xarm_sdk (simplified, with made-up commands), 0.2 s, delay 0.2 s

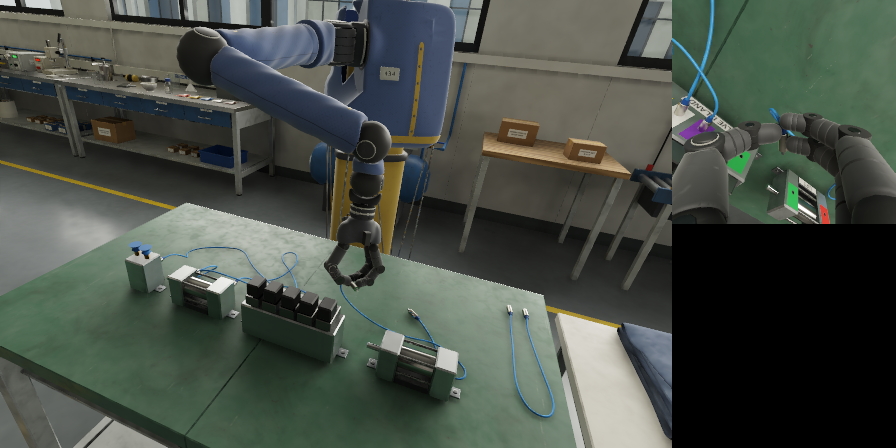R 726 -256 927, 17 -8 -98, -18 98 -11, 0, tips 0 -14 159, 15 4 161, -15 13 161. Base. Camera 1444 -451 1473, -87 17 -46, 15 99 8
arm.set_servo_cartesian([726.2, -256.4, 927.0, -173.9, 8.7, -168.9])
arm.set_gripper_position(2)
arm.move_thumb(0.0, -14.2, 159.0)
arm.move_index(15.2, 4.1, 160.6)
arm.move_middle(-15.2, 13.1, 160.7)
base.move(0.0, 0.0, 0.0)

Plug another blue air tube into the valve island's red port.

arm.set_servo_cartesian([732.2, -302.5, 908.6, -169.0, 2.0, -205.1])
arm.set_gripper_position(0)
arm.move_thumb(0.0, 1.3, 149.5)
arm.move_index(15.2, -8.4, 152.6)
arm.move_middle(-15.2, -0.5, 153.2)
base.move(-0.1, 0.0, 0.0)
